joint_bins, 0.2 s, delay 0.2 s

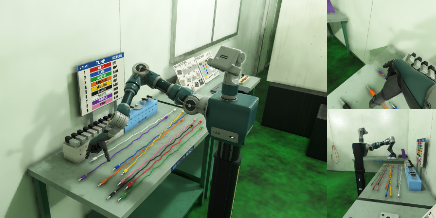R joints 13 108 -36 116 -124 57 -62, 423 -503 156, 23 14 -96, 28 -96 -7, 72, tips 15 -12 123, 15 106 124, 6 44 75, -10 40 66, -21 39 60. Torso joints 749. Base. Camera 1305 349 979, -79 -44 -42, -50 86 4

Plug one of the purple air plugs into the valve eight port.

123 119 143 126 129 155 133 191 128 128 128 128 128 128 128 128 128 128 128 128 128 128 128 128 128 128 128
